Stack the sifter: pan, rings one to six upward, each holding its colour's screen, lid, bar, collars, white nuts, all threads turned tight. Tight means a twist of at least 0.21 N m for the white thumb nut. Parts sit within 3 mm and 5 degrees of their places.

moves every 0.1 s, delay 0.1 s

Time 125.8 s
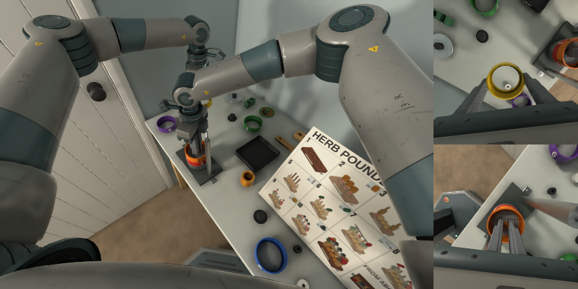C552 R482636348500600500536500593014e559535333 L484620403500600500481500402089e419542349 E508552

hold
hold
R501499499500500500514
hold
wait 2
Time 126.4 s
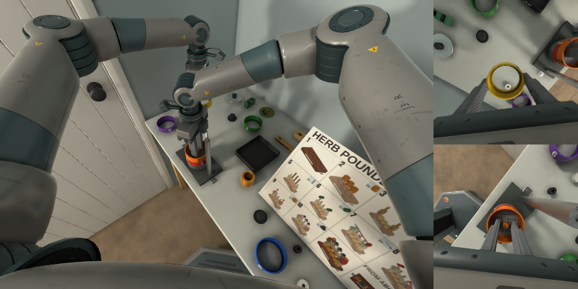C552 R482636348500600500536500593028e559535333 L484620403500600500481500402089e419542349 E508552

R501491499
R501476499
R509462499
R524454498501499500500
R541456498501498500503
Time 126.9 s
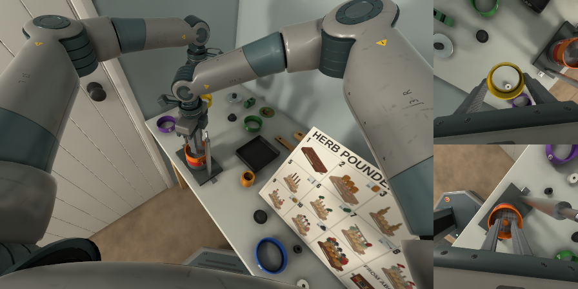C552 R483627348500600500536500593028e563528332 L484620403500600500481500402089e419542349 E508552

R554461499500497500500e552474489
R561468499499496500500e558479486
R563472499499496500500e559482483
R564474498500496500500 L504498492
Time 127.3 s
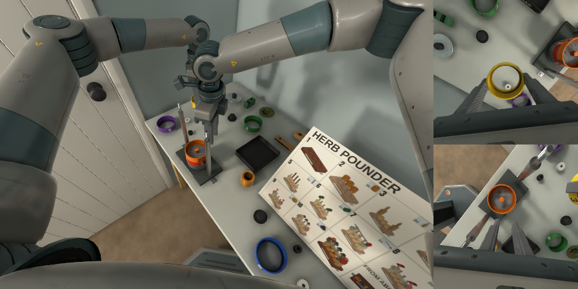C552 R502614348500600501532500595031e583518327 L484620403500600500481500402089e418542349 E508552

R564474498500496500500 L510498479e499495499
R564473498500496499500 L517497464
R564473498499497499500 L522497450
R564474499499497499500 L521498442
